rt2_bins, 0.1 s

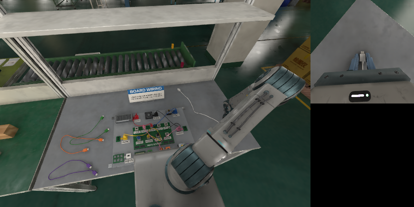R 293 -456 18, -29 -28 -92, -72 70 1, 21. Base. Camera -3 138 802, 60 -10 -79, -16 -99 0

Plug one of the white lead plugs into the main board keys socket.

0 128 129 128 119 137 128 205 128 128 128
